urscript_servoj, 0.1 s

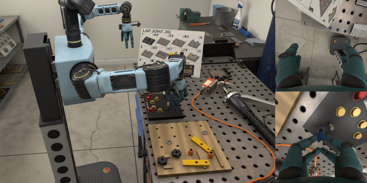R joints 105 33 -112 94 -81 70 114, 519 -113 77, 10 6 -99, -56 83 0, 14, tips 18 -15 130, 19 15 131, -19 4 127, -19 -7 127. L joints 3 105 9 109 -71 96 -69, 388 419 207, 0 0 -100, 0 -100 0, 112, tips 19 66 131, 19 -66 131, -19 -66 131, -19 66 131. Torso joints 671. Base. Camera 47 -1071 777, 22 82 -53, 96 -27 -1
servoj([1.8412, 0.5705, -1.9556, 1.6322, -1.4062, 1.2171, 1.9829]) # right
rq_move(223) # right
set_thumb([0.018, -0.015, 0.130]) # right
set_index([0.019, 0.015, 0.131]) # right
set_middle([-0.019, 0.004, 0.127]) # right
set_ring([-0.019, -0.007, 0.127]) # right
servoj([0.0595, 1.8396, 0.1530, 1.9050, -1.2460, 1.6775, -1.2063]) # left
rq_move(0) # left
set_thumb([0.019, 0.066, 0.131]) # left
set_index([0.019, -0.066, 0.131]) # left
set_middle([-0.019, -0.066, 0.131]) # left
set_ring([-0.019, 0.066, 0.131]) # left
set_torso([0.671])
set_base([0.000, 0.000, 0.0000])

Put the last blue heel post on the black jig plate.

servoj([1.8238, 0.5647, -1.9629, 1.6297, -1.4249, 1.1932, 1.9870]) # right
rq_move(254) # right
set_thumb([0.018, -0.002, 0.126]) # right
set_index([0.019, -0.004, 0.123]) # right
set_middle([-0.019, -0.005, 0.123]) # right
set_ring([-0.019, 0.001, 0.123]) # right
servoj([0.0619, 1.8377, 0.1515, 1.9051, -1.2463, 1.6787, -1.2065]) # left
